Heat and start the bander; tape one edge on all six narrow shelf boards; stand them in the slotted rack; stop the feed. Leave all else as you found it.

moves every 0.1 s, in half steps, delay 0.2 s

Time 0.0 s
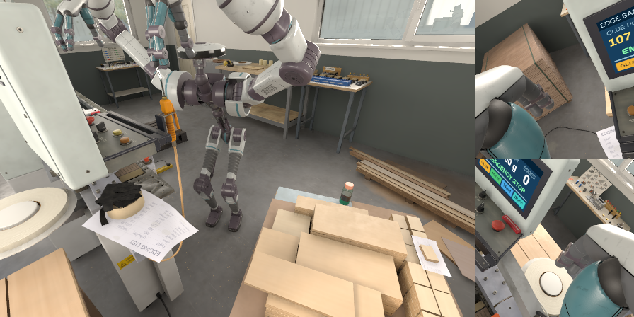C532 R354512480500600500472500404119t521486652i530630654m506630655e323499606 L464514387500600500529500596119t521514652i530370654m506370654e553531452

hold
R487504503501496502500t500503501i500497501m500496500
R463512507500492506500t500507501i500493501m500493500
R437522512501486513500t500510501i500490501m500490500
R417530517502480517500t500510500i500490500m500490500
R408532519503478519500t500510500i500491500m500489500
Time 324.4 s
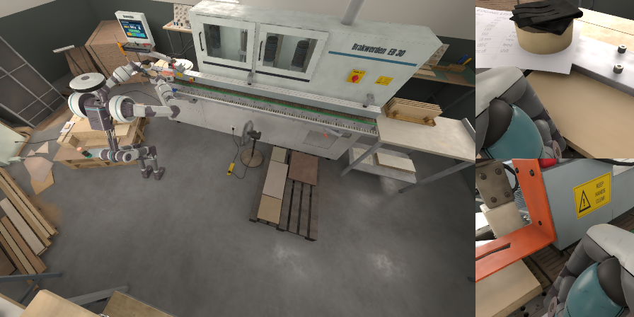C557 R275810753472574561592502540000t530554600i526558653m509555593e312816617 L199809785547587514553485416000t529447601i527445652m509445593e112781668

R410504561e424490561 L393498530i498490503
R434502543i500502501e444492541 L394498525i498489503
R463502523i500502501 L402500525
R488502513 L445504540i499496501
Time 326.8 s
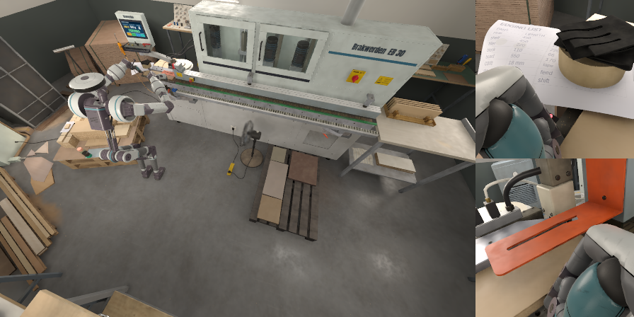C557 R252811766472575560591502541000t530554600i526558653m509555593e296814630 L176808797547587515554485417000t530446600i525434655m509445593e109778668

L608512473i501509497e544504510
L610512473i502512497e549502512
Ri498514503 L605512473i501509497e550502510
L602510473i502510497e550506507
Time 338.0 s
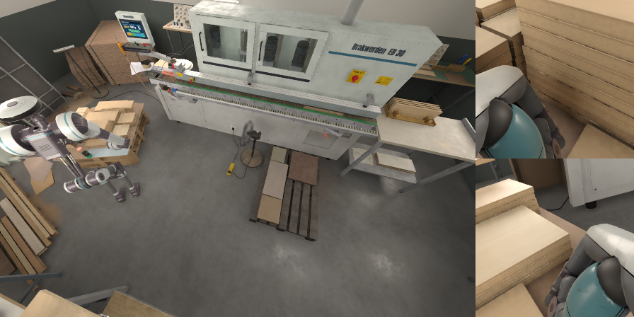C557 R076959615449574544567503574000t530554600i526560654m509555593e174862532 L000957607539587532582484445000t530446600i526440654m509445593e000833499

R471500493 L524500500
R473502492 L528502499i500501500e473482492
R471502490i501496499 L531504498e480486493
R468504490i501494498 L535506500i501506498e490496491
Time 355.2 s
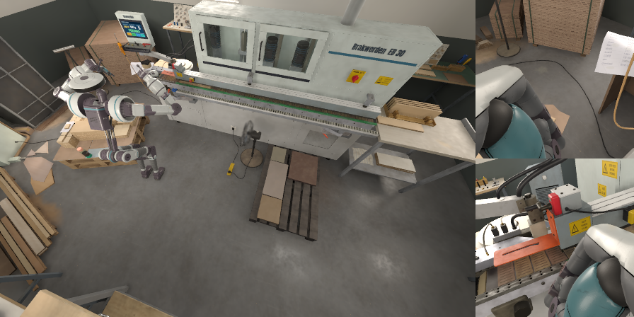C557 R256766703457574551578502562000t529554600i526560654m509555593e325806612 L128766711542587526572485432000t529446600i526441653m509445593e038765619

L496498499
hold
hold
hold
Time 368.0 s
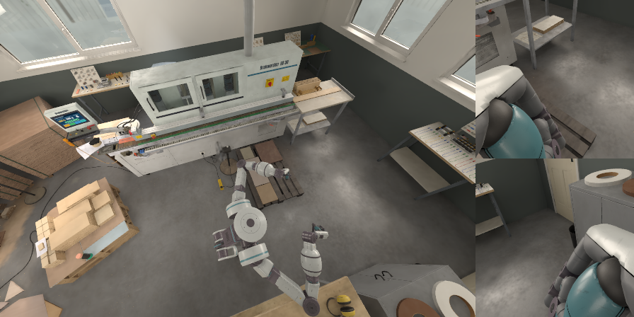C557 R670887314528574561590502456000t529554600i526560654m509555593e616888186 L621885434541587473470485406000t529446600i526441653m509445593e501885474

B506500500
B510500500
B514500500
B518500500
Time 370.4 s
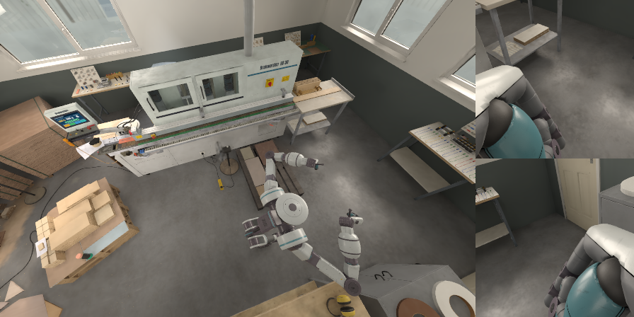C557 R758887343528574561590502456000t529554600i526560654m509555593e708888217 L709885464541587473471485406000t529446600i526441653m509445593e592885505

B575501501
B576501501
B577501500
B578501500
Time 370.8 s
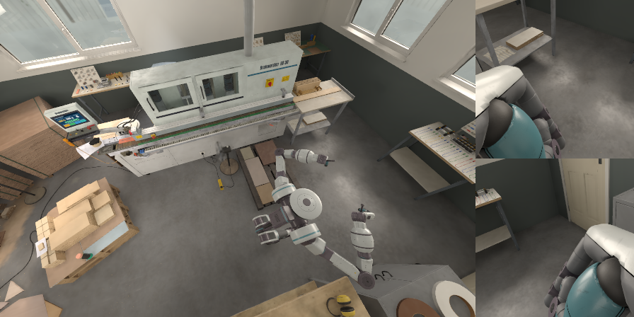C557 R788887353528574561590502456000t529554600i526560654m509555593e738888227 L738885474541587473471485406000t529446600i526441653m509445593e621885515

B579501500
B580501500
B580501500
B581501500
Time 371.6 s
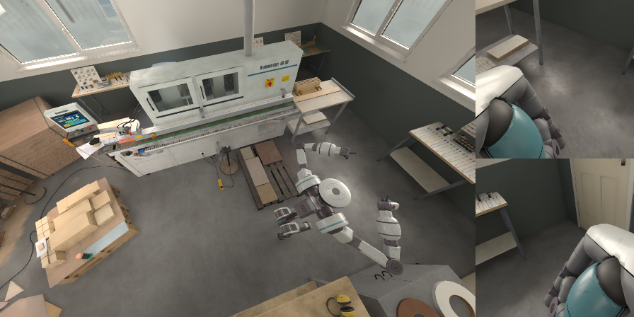C557 R854887376528574561590502456000t529554600i526560654m509555593e801888248 L804885496541587473471485406000t529446600i526441653m509445593e684885536

B579501500
B578501500
B578501500
B576501500
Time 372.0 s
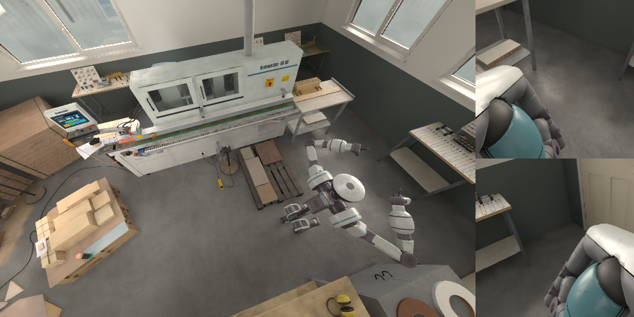C557 R881887385528574561590502456000t529554600i526560654m509555593e832888259 L831885506541587473471485406000t529446600i526441653m509445593e715885546

B575501500
B573501500
B572501501
B570501500
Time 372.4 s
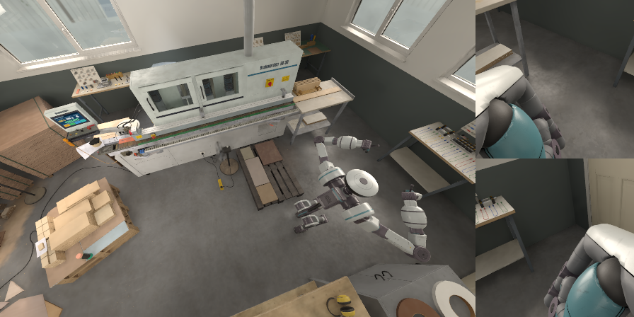C557 R911887395527574561590502456000t529554600i526560654m509555593e861888269 L861885516541587473471485406000t529446600i526441653m509445593e744885556

B569501500
B566501500
B564501501
B562501500
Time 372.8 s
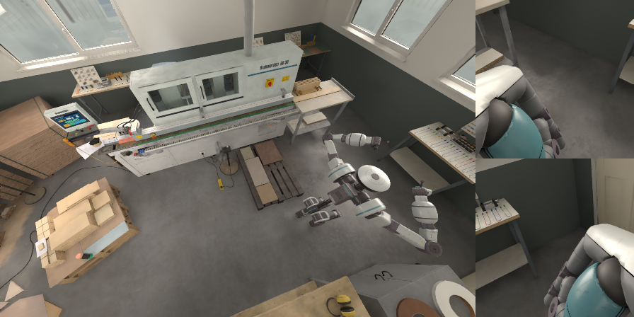C557 R942887406527574561590502457000t529554600i526560654m509555593e889888278 L892885526541587473471485406000t529446600i526441653m509445593e771885566

B559501500
B556501500
B554500500
B551500500
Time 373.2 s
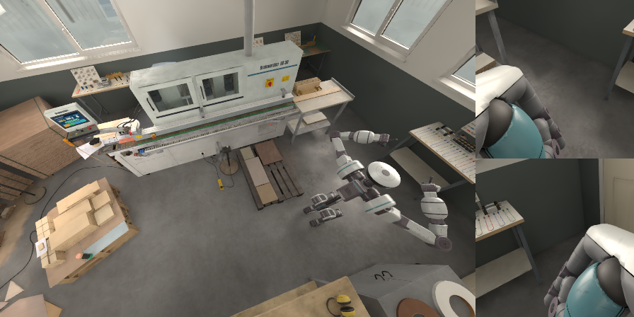C557 R963887413527574561590503457000t529554600i526560654m509555593e912888286 L913885533541587473471485405000t529446600i526441653m509445593e795885574

B548501500
B545501500
B542501500
B538500501
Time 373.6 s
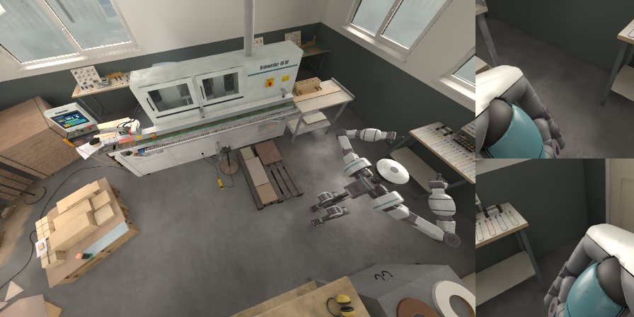C557 R983887419527574561590503457000t529554600i526560654m509555593e931888293 L932885540541587473471485405000t529446600i526441653m509445593e814885580

B535500500
B532500500
B528501500
B524501500
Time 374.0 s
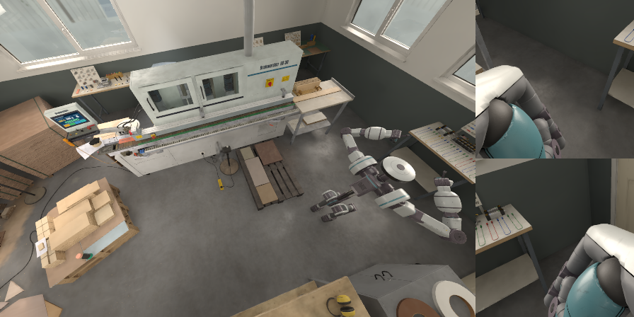C557 R997887425527574561590502457000t529554600i526560654m509555593e946888297 L947885545541587473471485406000t529446600i526441653m509445593e828885585

B521500500
B518500500
B514500500
B510500500
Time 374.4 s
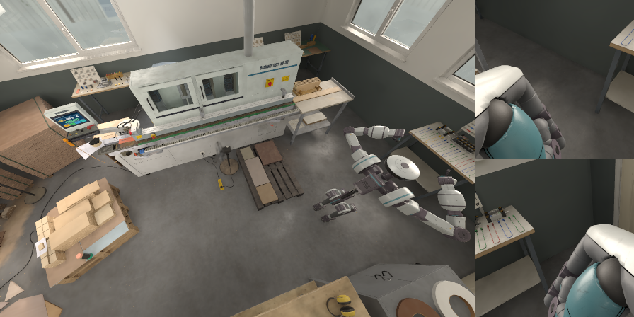C557 R999887428527574561590502457000t529554600i526560654m509555593e954888300 L957885549541587473471485405000t529446600i526441653m509445593e836885588

B506500500
hold
hold
hold
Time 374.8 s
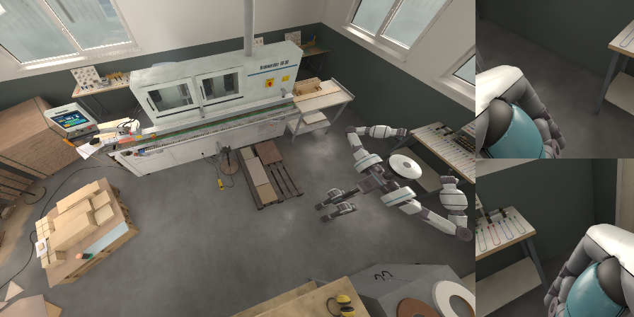C557 R999887429527574561590503457000t529554600i526560654m509555593e957888301 L960885550541587473471485405000t529446600i526441653m509445593e839885589

hold
hold
hold
B502500502
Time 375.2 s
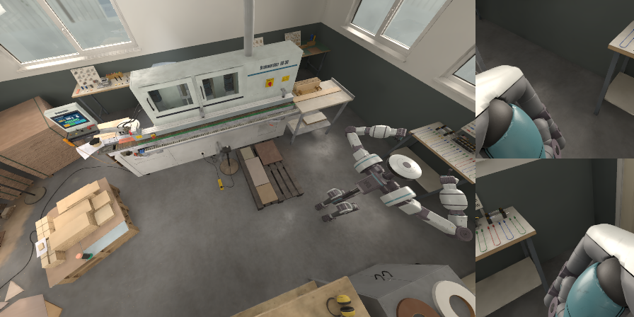C557 R999887429527574561590502457000t529554600i526560654m509555593e957888301 L960885549541587473471485405000t529446600i526441653m509445593e839885589

B507501506
B512502511
B517503516
B522504520
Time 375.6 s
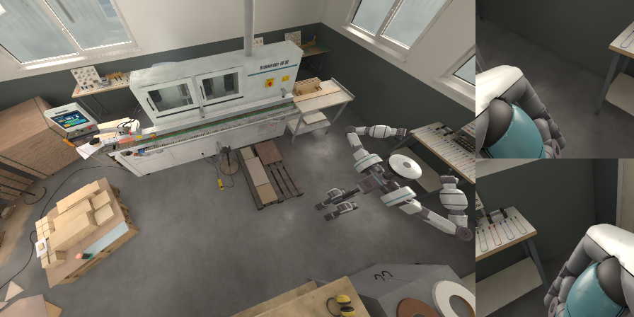C557 R999887431527574562591502458000t529554600i526560654m509555593e961888304 L959884551542587474472485405000t529446600i526441653m509445593e839885590

B527505524
B532506528
B537507533
B541508537
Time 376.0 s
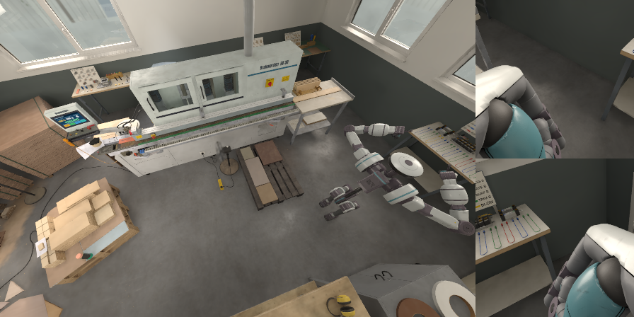C557 R999887448523574563593502463000t529554600i526560654m509555593e977888319 L959885564543587477478485404000t529446600i526441653m509445593e836885596

B545509540
B549510544
B553511548
B556511551
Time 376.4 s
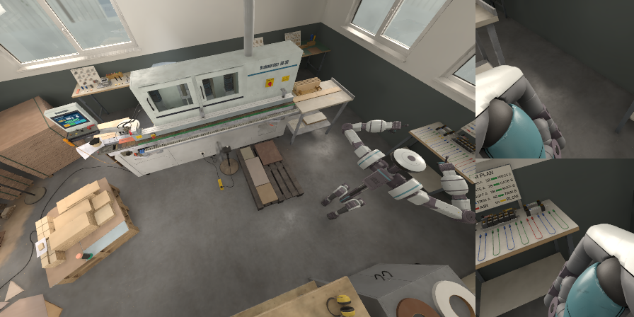C557 R999887478516574565596502473000t529554600i526560654m509555593e999888347 L958885587546587481488485402000t529446600i526441653m509445593e831885606

B559512554
B563513557
B566514560
B568515562
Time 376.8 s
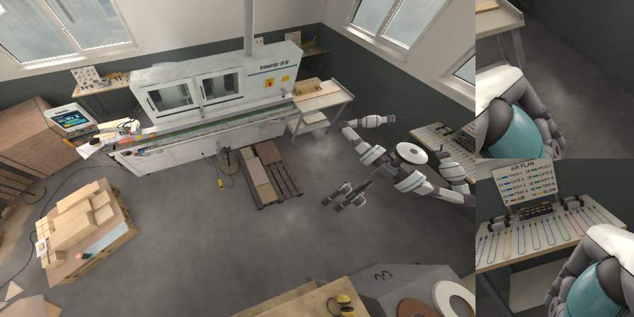C557 R999887520506574567599503488000t529554600i526560654m509555593e999888388 L951885618548587488503485401000t529446600i526441653m509445593e823885618

B570516563
B572516565
B574516567
B575516569
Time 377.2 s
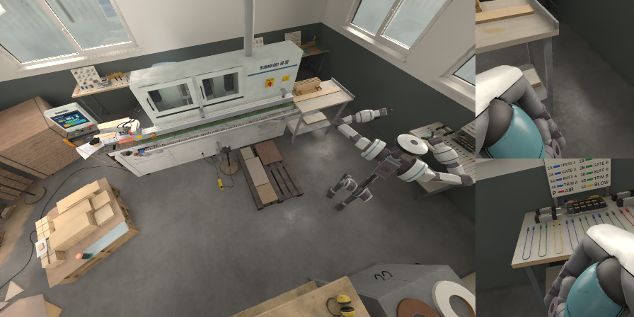C557 R999887579492574567600503509000t529554600i526560654m509555593e999888442 L935885657549587498523485404000t529446600i526441653m509445593e811885630

B576517569
B577517569
B577518570
B577518570
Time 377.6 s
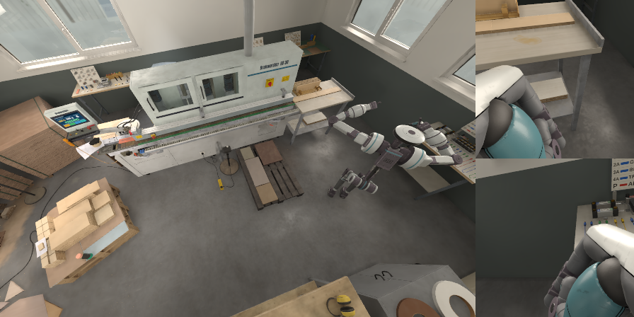C557 R999887629481574564597503526000t529554600i526560654m509555593e999888506 L915885688549587507540485409000t529446600i526441653m509445593e795885641

B576517570
B576516569
B575516568
B574516566
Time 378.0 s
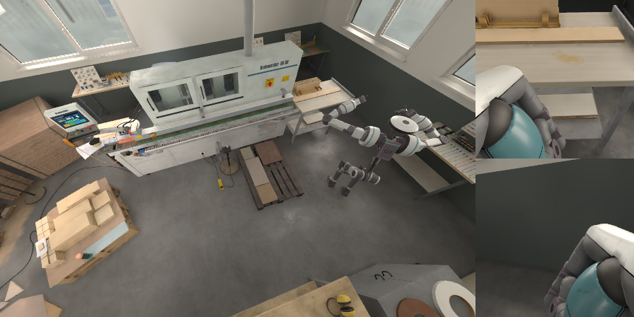C557 R999887685468574559589503545000t529554600i526560654m509555593e999888572 L885885719546587516557485419000t529446600i526441653m509445593e778885648

B572516565
B570516564
B567515562
B565514559
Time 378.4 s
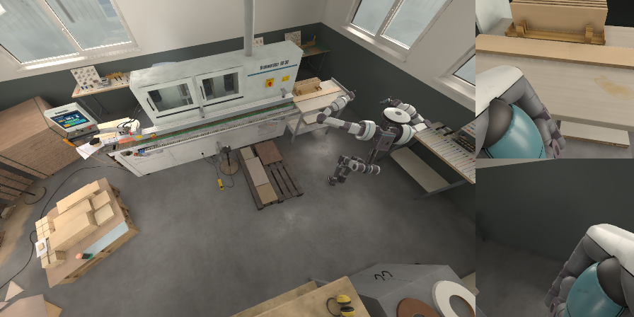C557 R982887732458574552579503561000t529554600i526560654m509555593e999888634 L852885742542587525571485432000t529446600i526441653m509445593e760885652

B562513556
B559512553
B556511550
B552510547
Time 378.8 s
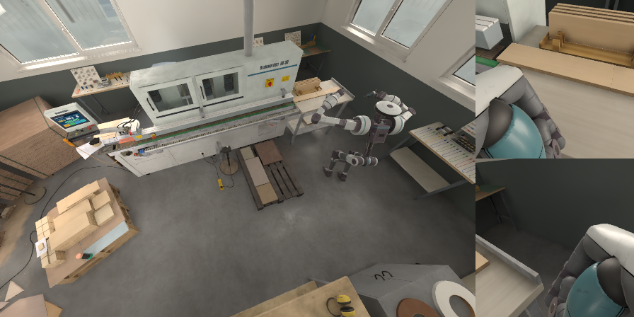C557 R949887769450574544568503573000t529554600i526560654m509555593e999888686 L819885756538587532582485444000t529446600i526441653m509445593e744885652

B548510544
B544509540
B540508536
B535506532
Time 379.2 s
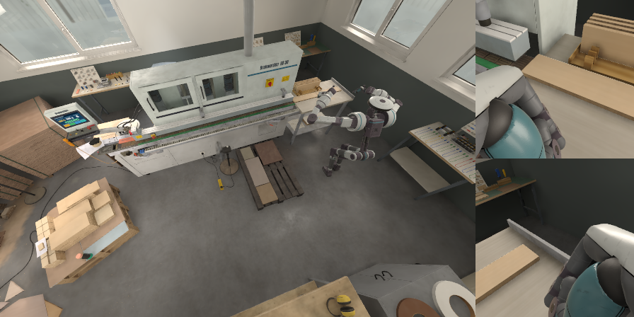C557 R919887793444574537558503582000t529554600i526560654m509555593e999888724 L792885764533587536588485456000t529446600i526441653m509445593e732885651

B531505528
B526505523
B521504519
B516503514
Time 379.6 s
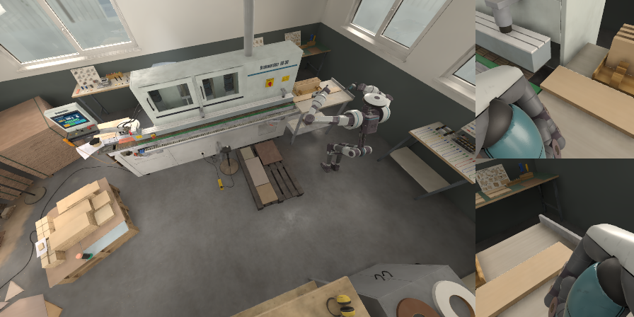C557 R897887808441574532550503587000t529554600i526560654m509555593e999888747 L773885767530587539592485464000t529446600i526441653m509445593e725885649

B511502510
B506501505
hold
hold
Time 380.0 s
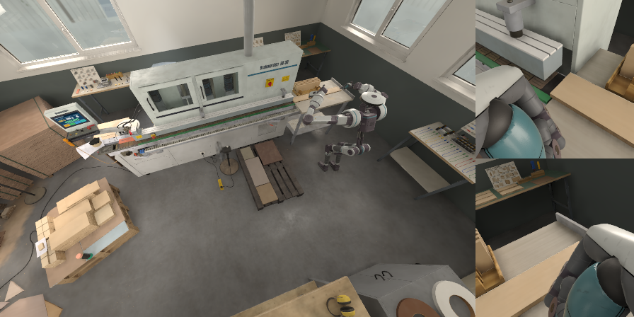C557 R887887813440574530547502588000t529554600i526560654m509555593e999888755 L765885767528587540593485467000t529446600i526441653m509445593e722885648

hold
hold
hold
R491512524503500493500 L511506504502500500500
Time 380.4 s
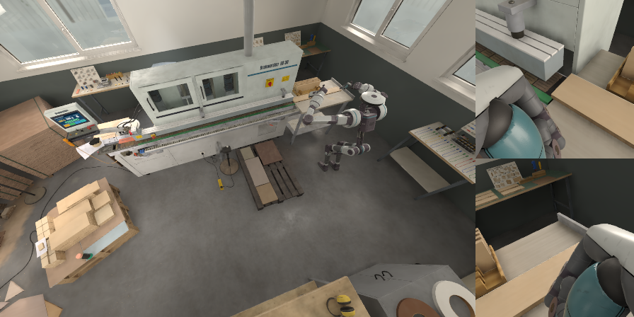C557 R888887813440574530547502588000t529554600i526560654m509555593e999888755 L766885767528587540593485468000t529446600i526441653m509445593e722885648

R482522551505500485500 L526510507504500501500
R472534578507502478500 L533514509505500503500
R467540591509502476500e439504538 L531516510505500503500
R464544598511502473500e435500539 L531516510504500501500
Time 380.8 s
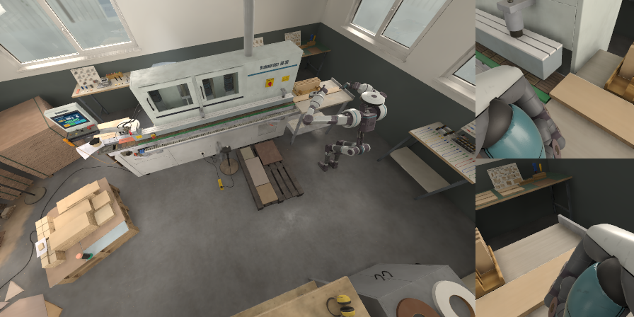C557 R886890820445578531547497588000t529554600i526560654m509555593e999889759 L769886768528586542593486467000t529446600i526441653m509445593e722887650

R466540597512504473500e431496540 L532514507504500501500
R466544597512504471500e428500538 L532512507504500501500
R464542598512502471500e428502534 L532512507504500501500
R464544598512502473500e425502531 L531512510506500501500
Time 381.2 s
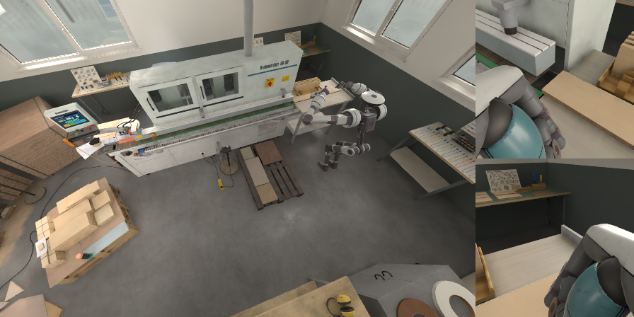C557 R879900840462585537546483587000t529554600i526560654m509555593e993889767 L775889770526586545594489467000t529446600i526441653m509445593e723890654

R464544598512502473500e424500529 L531514510504500501500
R464544600512502473500e420500528 L530514508504502501500
R464546598512502473500e416500527 L532514507504502501500
R468552589513502475500e421504521 L530514508505500503500
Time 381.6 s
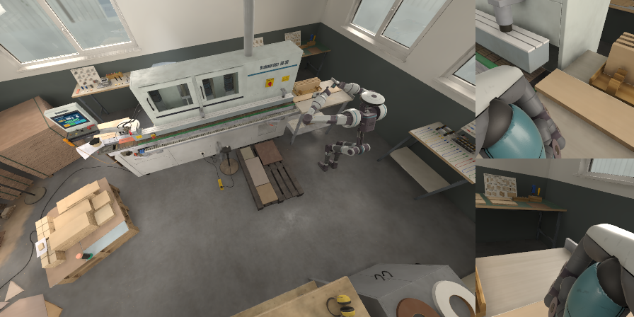C557 R873909860480588543541468585000t529554600i526560654m509555593e977889774 L782892772525584547594491467000t529446600i526441653m509445593e725892659

R473556575512502479500e432510515 L532514507504500501500
R484564550509502486500e454522506 L533514509506500501500
R493568522e477530499 L532512507506500501500
R503560493e503530493 L532512507504500501500
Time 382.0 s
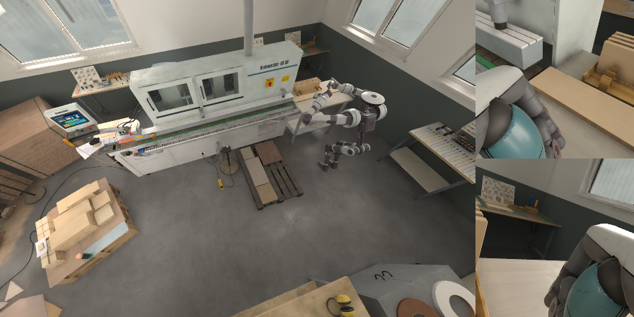C557 R867920878495587549536456582000t529554600i526560654m509555593e963891777 L788895773525583550594493466000t529446600i526441653m509445593e726895663

R511542475 L532512507505500503500
R521522463 L532514507505500503500
R528508457 L532512507504500501500
R531504446i500497499e548502487 L532512507504500501500
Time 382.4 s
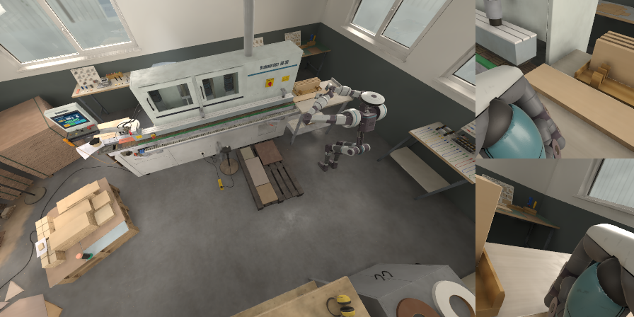C557 R868931876497586551536454581000t529554600i526561654m509555593e966896775 L795897775523581553594496466000t529446600i526441653m509445593e729898668

R532502438e550500487 L533514509504500501500
R531500426i500496499e552500485 L533514509505500503500
R531502416i500496499e551504483 L532514507505500503500
R529500410e550502483 L532512507504500501500
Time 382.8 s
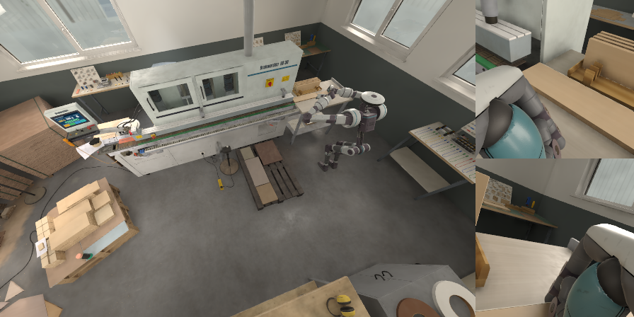C557 R875932863496586551536453581000t529554600i526561654m509555593e976897773 L802900777522580556594498466000t529446600i526441653m509445593e732902674

R528502412i500497499e545508482 L532514507504500501500
R517500417e532506487 L532514507507500503500
R506498425e517504492 L530514508
R499484439i500496499e506496499 L530514508504500501500
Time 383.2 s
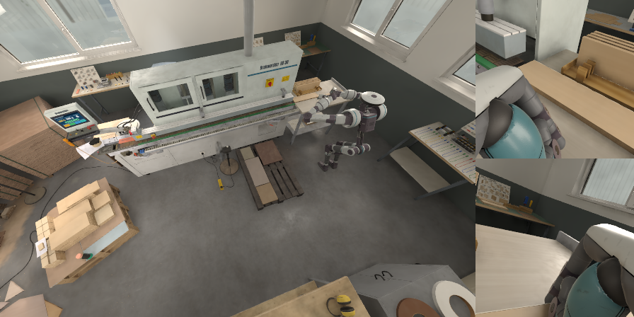C557 R880932847496586551536453581000t529554600i526561654m509555593e985898769 L808903779521578559594500466000t529446600i526441653m509445593e735905679

R501466457 L530514508504500501500
R526448478i500497499 L532514507505500503500e513510524
R556444492 L532514507505500503500
R588454499500498498500i500501500e583470466 L533512509504500501500
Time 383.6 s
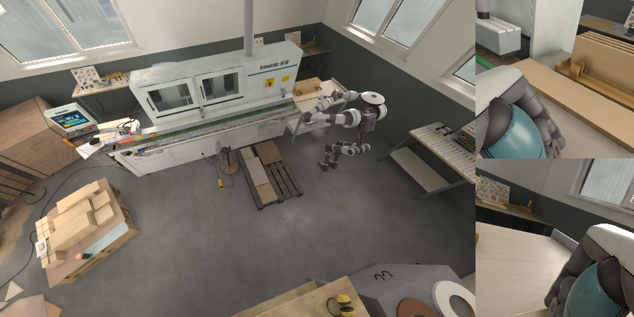C557 R880927835496586551535453581000t529554600i526558653m509555593e988896768 L814906780520576561594502466000t529446600i526441653m509445593e738908684

R605476495i500501500e600472452 L535514509504500501500
R615488491e610476439 L532512507504500501500
R614490489i500502501e606474434 L532514507505500503500
R612490490498498500500 L530514508505500503500
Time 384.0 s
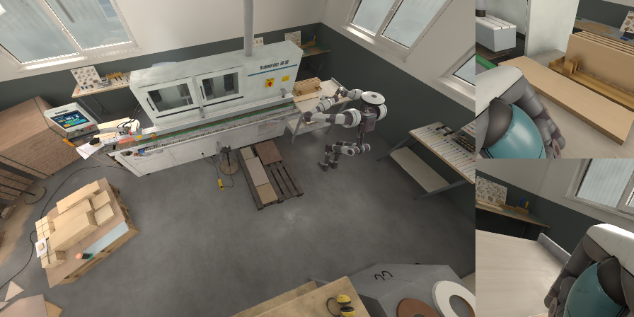C557 R899919834497586551534453581000t529554600i526559653m509555593e999890759 L821908782519574564594505466000t529446600i526441653m509445593e742910689

R612488490i500501500 L531514510506500501500
R612488490500498500500 L533514509504500501500
R612490490e589468411 L532512507505500503500
R610488490500498502500e584462406 L530512508505500503500
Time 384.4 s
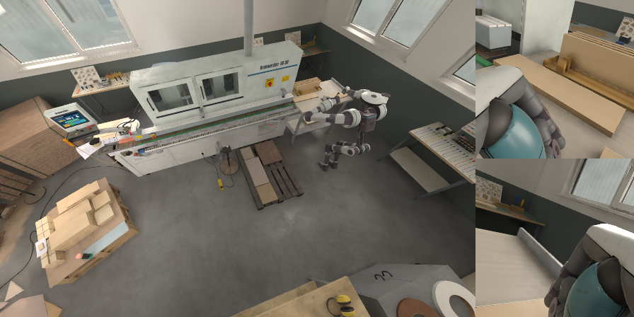C557 R922917832496586550533454582000t529554600i526559654m509555593e999886743 L827911784519572567594507466000t529446600i526441653m509445593e747914694

R605488492i499502501e574464408 L528512506504500501500
R584490492 L517508504
R562494495i500501500 L507504503
R533498499
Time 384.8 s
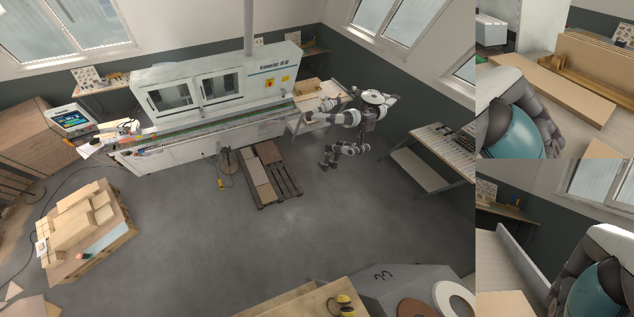C557 R944915830495586551533454582000t529554600i526559654m509555593e999879725 L833913786518571569594509466000t529446600i526441653m509445593e751916698

hold
hold
hold
hold
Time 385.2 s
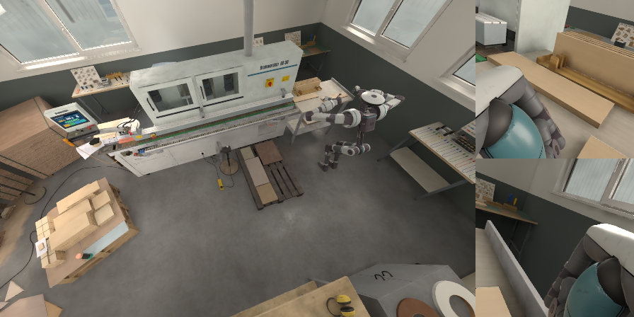C557 R950914829495586551533454582000t529554600i526559653m509555593e999878721 L834913786518571569594509466000t529446600i526441653m509445593e751916698

hold
R502500500
hold
Ri499502501 L502500498
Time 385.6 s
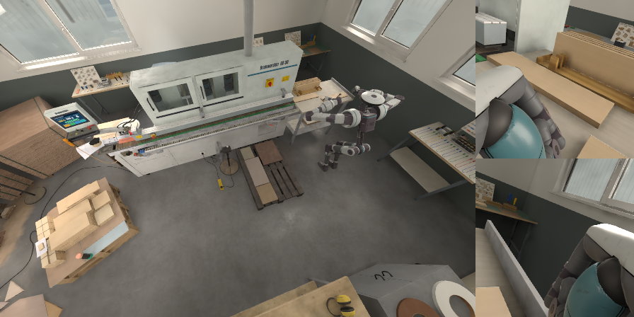C557 R950914829495586551533454582000t529554600i526559653m509555593e999878721 L834913786518571569594509466000t529446600i526441653m509445593e751916698

hold
Ri500501500
hold
R495510505 L500508510
